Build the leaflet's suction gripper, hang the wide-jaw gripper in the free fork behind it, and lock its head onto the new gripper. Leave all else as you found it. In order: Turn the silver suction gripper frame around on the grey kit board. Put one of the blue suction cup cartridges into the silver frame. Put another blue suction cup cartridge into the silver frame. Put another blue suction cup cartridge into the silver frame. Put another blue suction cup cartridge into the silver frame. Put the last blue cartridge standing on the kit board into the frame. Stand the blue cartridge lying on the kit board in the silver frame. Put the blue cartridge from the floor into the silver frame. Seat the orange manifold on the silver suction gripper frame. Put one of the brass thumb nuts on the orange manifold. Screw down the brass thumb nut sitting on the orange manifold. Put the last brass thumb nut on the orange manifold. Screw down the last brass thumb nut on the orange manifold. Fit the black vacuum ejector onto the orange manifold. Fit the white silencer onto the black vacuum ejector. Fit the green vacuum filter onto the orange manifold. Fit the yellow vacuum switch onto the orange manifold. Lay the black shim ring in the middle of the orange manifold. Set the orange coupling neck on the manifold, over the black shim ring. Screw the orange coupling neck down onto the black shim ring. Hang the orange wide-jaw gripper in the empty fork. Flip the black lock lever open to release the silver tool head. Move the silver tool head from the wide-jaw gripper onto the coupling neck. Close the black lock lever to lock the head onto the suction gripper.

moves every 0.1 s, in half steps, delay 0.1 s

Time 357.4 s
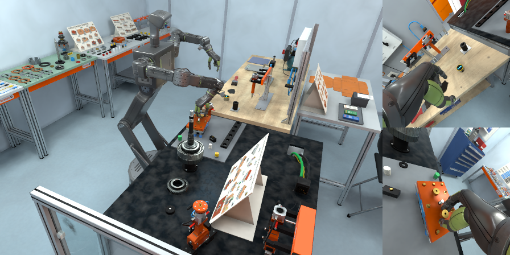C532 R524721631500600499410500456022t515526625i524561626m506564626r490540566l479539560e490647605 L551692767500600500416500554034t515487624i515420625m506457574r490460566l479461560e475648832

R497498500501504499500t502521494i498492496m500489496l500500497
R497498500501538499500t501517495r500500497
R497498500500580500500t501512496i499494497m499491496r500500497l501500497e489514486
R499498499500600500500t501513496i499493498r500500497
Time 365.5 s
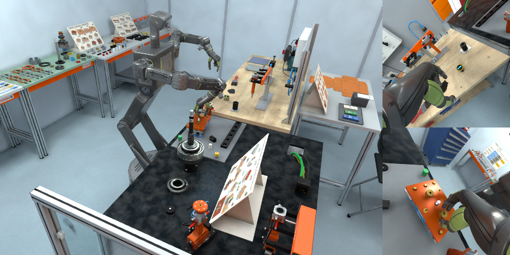C532 R525719632501600501403501474028t515526625i524569625m506568625r490540566l478539559e489649603 L551693767500600500416500554034t515487624i515420625m506457574r490460566l479461560e475650832

R499510499t500505500i500495500m500495500
R497506497500498500500t500499500
Ri500495500m500495500
Ri500495500m501500500
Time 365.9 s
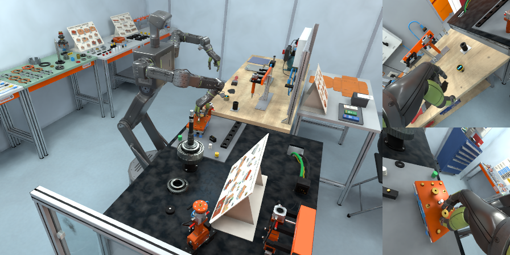C532 R525721632500600500408500461020t515529625i524564625m506564626r490540566l478539559e490648604 L551692767500600500416500554034t515487624i515420625m506457574r490460566l479461560e475648832

Ri500497500m500501500
Rt501508498i499497498m500496498
Rt501515496i498494497m499492497r500500497l500500497
Rt501513497l501500497
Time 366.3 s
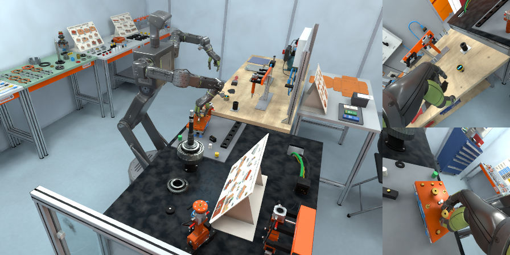C532 R524720632500600500408500461019t515528624i524562626m506563625r490540566l478539559e490648604 L551692767500600500416500554034t515487624i515420625m506457574r490460566l479461560e475648832

R499498499500516500500t501513496i499493498
R497498500499556499500m500493497r500500497l501501498
R496498499499590499500l500500498e486514480
R497498497501602499500t501512497m500492497r499500497l500500498
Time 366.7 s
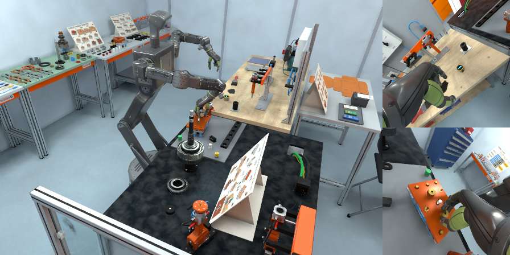C532 R525721631500600499401500487016t515530624i524561625m506563625r491540561l479540556e489650603 L551692767500600500416500554034t515487624i515420625m506457574r490460566l479461560e475648832

R497498497501604499500t501514496i498493498r499500497l500500498
R496498499499604499500t502516495i498492497m500491496l500501498e457508453 Le500502500
R496500499499604499500t502518495i498490497m500490496r500501498l500501498
R496498499500604497500t503519494m500489496r500501498l500501498e434498444
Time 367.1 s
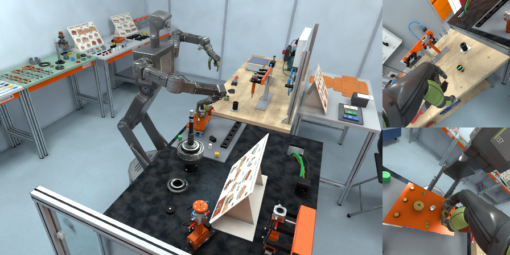C532 R524721631500600499420501560016t514531624i523561625m506562625r490540558l478540553e482652595 L551692767500600500416500554034t515487624i515420625m506457574r490460566l479461560e475648832

R497498497501604499500
R497500497501604499500r500501499l500501499e420492447
R496500499500604497500 Le504504499
R496500499499604499500
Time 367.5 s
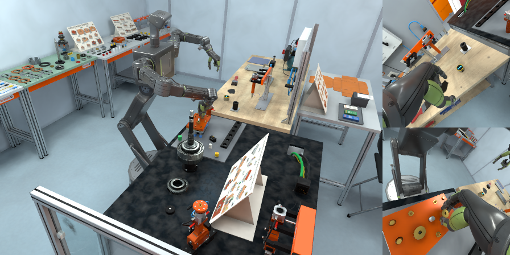C532 R524720631500600500486500599016t514531624i524561625m506563625r490541557l478542551e467652584 L551692767500600500416500554034t515487624i515420625m506457574r490460566l479461560e475648832

R496500499499598499500r500502499e428472469
R496500499500588497500
R497500497499578499500e463454491
R497500497499558499500t501510497i499495498m500494497
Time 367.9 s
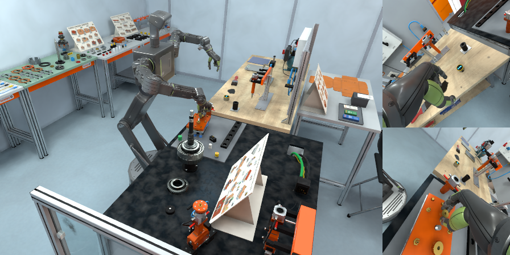C532 R524720631500600500553500585016t515531624i524561625m506563625r490543556l478542551e453646577 L551692767500600500416500554034t515487624i515420625m506457574r490460566l479461560e475648832

R496500499499530499500t500501500i500499500m500499500r500499500
R496496499499510499500t500498500i500502500m500502500e492498497
R497490497t500496500i500504500m500504500
R497490497500486500500t500496500i500504500m500504500e496520496
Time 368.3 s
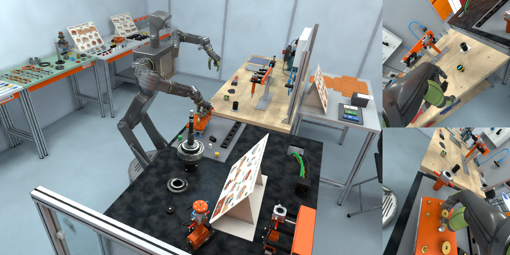C532 R524720631500600500569500572019t514529624i524562625m506564626r490543556l478542551e450641577 L551692767500600500416500554034t515487624i515420625m506457574r490460566l479461560e475649832

R497492497500456500500t500498500e506538497
R496496499500432500500t500499500i500503500m500502500r500499502l500499501e523540503
R499498501501416501500r500499503
R500498500501404501500r500499502l500500501
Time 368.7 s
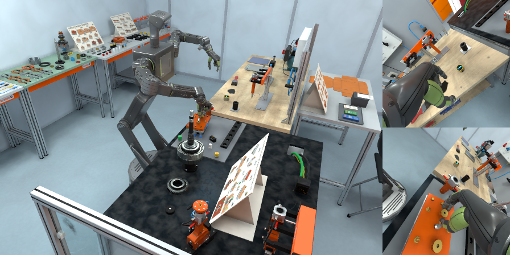C532 R524719631500600499539501592027t514526624i524567625m506568626r490542557l478541552e452647577 L551692767500600500416500554034t515487624i515420625m506457574r490460566l479461560e475648832

R500498500503396500500t500499500r500498503l500500503e576520535
R500498500501392499500r500498503l501499503
R500498500500392500500r500500506
R497498500499392501500l501498503e581502558
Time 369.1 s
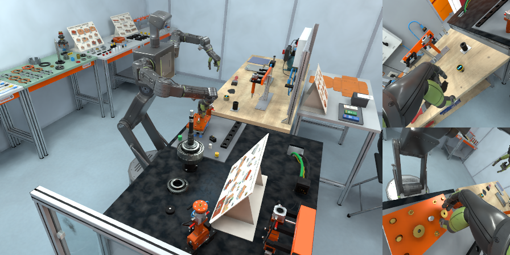C532 R524719631501600500464500593028t514526624i524568625m506569626r490539561l478540555e467653583 L551692767500600500416500554034t515487624i515420625m506457574r490460566l479461560e475649832

R499498499499394501500l501499503
R499498499499394499500r500500502l501499503e564492557
R499500499499394499500l500500502
R499496499497392500500e546486550
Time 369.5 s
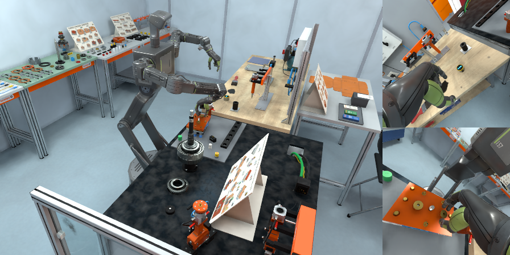C532 R524719631501600501408500540028t514525624i524568625m506569626r490540565l479539558e482653595 L551693767500600500416500554034t515487624i515420625m506457574r490460566l479461560e475648832

R499496499497392500500l500500501
R499498499497394500500i500499500m500498500e524474533
R499504499499422499500t501502500i499498500m500498499 Le504502499
R497510497499464501500t501509498i499495499m500495498r500500498l500501499
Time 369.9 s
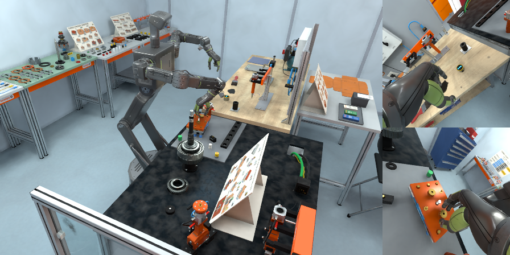C532 R525719632500600500406500465027t514525624i524568625m506568625r490540566l479539559e489649603 L551693767500600500416500554034t515487624i515420625m506457574r490460566l479461560e475649832

R497508497500490500500t501504500i500495500m500495500r499500500l500500501
R497506497500498500500t500502501i500496500r500500501l500500501
Rt500496501i500497500m500497501r500500501
Ri500495500m500502500
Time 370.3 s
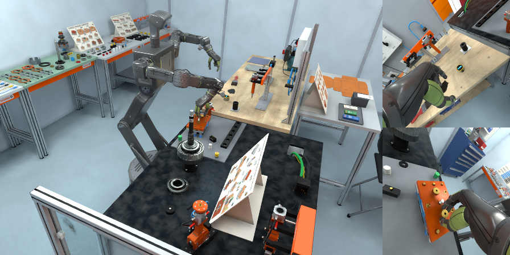C532 R525721632500600500410500456020t515529624i524563625m506564625r490540566l479539560e490649604 L551692767500600500416500554034t515487624i515420625m506457574r490460566l479461560e475649832

Rt501505499i500498500m500498499
Rt501514496i499495498m500494497r500500498l500500498
Rt502521494i498492497m499490496r500500497l501500497
R499500499t501514496i499493497m500493497r500500497
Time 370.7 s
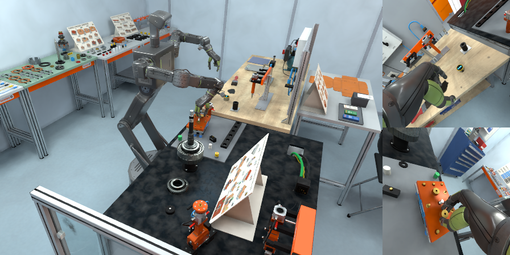C532 R525720632500600500410500456017t515530624i524562625m506563625r490540565l479539559e490649604 L551692767500600500416500554034t515487624i515420625m506457574r490460566l479461560e475649832

R499498499500510500500r500500497l501501497
R497498500499546499500r500500497
R497498497499584499500r500500497l500500498e486512483
R497500497501602499500r500500497l500500498
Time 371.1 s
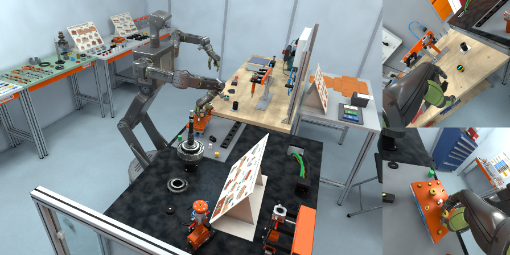C532 R525721632500600499405500470017t515530624i524561625m507563625r490540562l479540556e490650604 L551692767500600500416500554034t515487624i515420625m506457574r490460566l479461560e475649832

R497500497501604499500t502514496m499492497l500500498e471512464
R497498497499604499500t503516495i498492498m499491497r500501497l500501498
R497500497499604499500t503518494i498491497m499490496l500501498
R496500499501604499500t503519494m499489496e440504444
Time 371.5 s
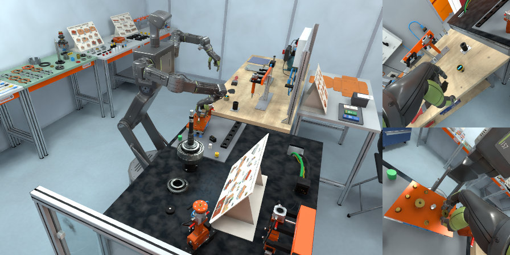C532 R525721631500600499410501544016t514531624i524562625m506563625r490540558l479540553e483652596 L551692767500600500416500554034t515487624i515420625m506457574r490460566l479461560e475649832

R496500499501606499500r499501499l500501499
R497500497499604499500m500490496l500501499e424492445 Le501496499
R496500499499604499500
R496500499500604497500r500502499e417486455
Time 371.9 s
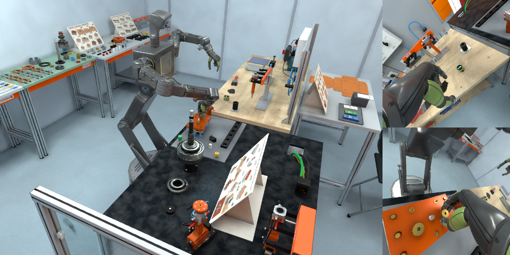C532 R524720631500600499476501597016t515531624i524562625m506562625r490542557l478542551e469652585 L551692767500600500416500554034t515487624i515420625m506457574r490460566l479461560e475648832

R496500499500602497500
R496500499500592497500e437470475
R494500497500584497500
R496500499500566500500t501511497i499495498m500494498
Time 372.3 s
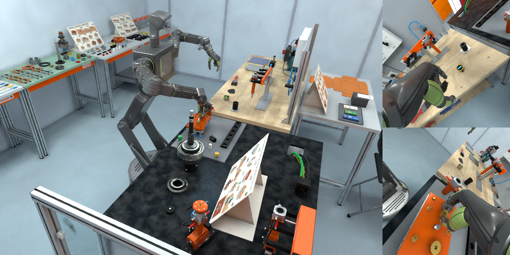C532 R524720631500600499539501592016t515531624i524561625m506562625r490543556l478542551e454648577 L551692767500600500416500554034t515487624i515420625m506457574r490460566l479461560e475648832

R496500499500534500500t500501500i500499500m500499500
R496498499499510499500t500498500i500502500m500502500
R496492499t500496500i500504500m500504500
R496488499500484500500t500496500
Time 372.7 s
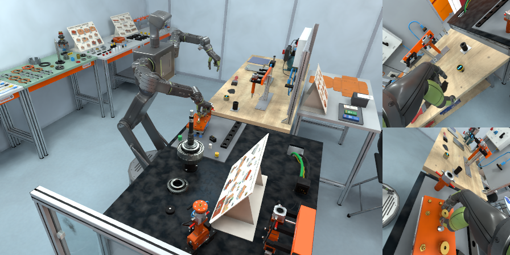C532 R524720631500600499565500576020t515529624i524564625m506565625r490543556l478542551e450643577 L551692767500600500416500554034t515487624i515420625m506457574r490460566l479461560e475648832

R499490499500450500500i500502500e509550497
R499496499500424500500i500502500m500501500r500499501l500500501
R499500499501408501500m500501500r500499502
R500498500503398500500m500501500r500500503l500499501
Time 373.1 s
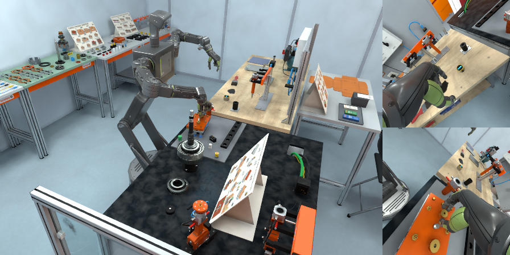C532 R524719631500600499530501595026t514526624i524567625m507567625r490543556l478542551e453650577 L551692767500600500416500554034t515487624i515420625m506457574r490460566l479461560e475648832

R500498500503394500500i500501500r500500503l500500501e580514539
R499498501500394500500m500501500r500500503l501498503
R499496501499394501500r500498506l500499503
R499496499499392501500t501499500r500498504l501498505e581490561
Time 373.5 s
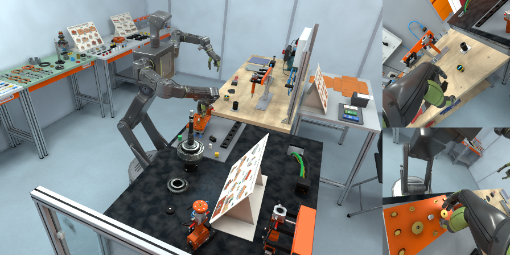C532 R524719631501600500454500589027t514526624i524568625m507568625r490542560l478540554e469655584 L551692767500600500416500554034t515487624i515420625m506457574r490460566l479461560e475648832

R500498497500392500500i500501500r500498503
R500498497499394499500r500500502l501499504e561484557
R499500499497394500500r500500502l500500502
R499496499497392500500
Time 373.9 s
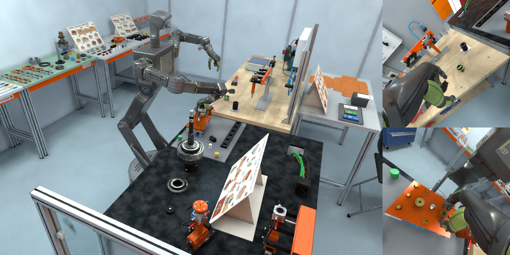C532 R525719631500600501405500530029t515525624i524569625m507569625r490540565l479539559e483653596 L551692767500600500416500554034t515487624i515420625m506457574r490460566l479461560e475648832

R497498500497392500500e531480537
R499498499499398499500t500502500i500498500m500498500e522454531 Le500504500
R499504499499434499500t500504499i500499500m500498499
R497510497499474501500t500502500i500498500m500497500
